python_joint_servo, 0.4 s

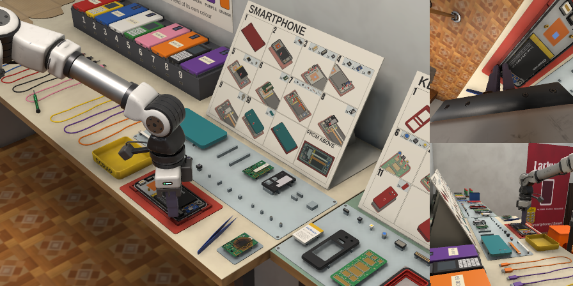R joints -37 104 106 120 86 69 -26, 630 -142 24, 0 0 -100, 82 58 0, 7. Torso joints 619. Camera -232 -897 949, 67 49 -56, 57 -82 -5
arm.servo_j([-0.646, 1.814, 1.857, 2.103, 1.494, 1.203, -0.451])
arm.gripper.move(0.007)
torso.move(0.619)

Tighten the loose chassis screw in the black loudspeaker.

arm.servo_j([-0.635, 1.841, 1.872, 2.113, 1.483, 1.163, -1.329])
arm.gripper.move(0.009)
